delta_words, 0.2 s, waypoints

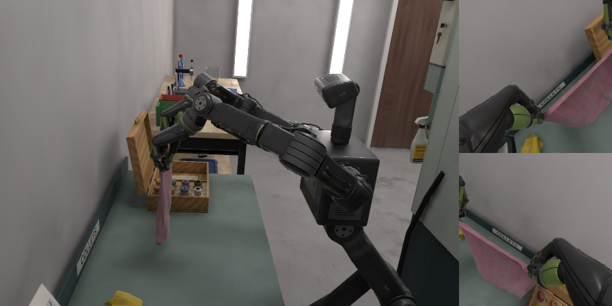R -170 461 1348, -3 97 -26, -98 -8 -18, 0, tips 15 39 125, 23 46 124, 7 50 125, -10 43 56, -22 42 51. L -156 458 1101, -8 100 0, 99 8 -11, 0, tips 14 -40 126, 23 -44 124, 7 -53 128, -11 -43 56, -22 -41 51. Base. Camera 792, 2 35 94, 100 -7 0

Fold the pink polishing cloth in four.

R left 2 up 3 away 1 tipaway 0t505534483i497489494m498484491r500500500l501499500 L left 1 up 2 tipaway 0 open 1t505460481i496512494m496521488r500500500l500500500 B500500500
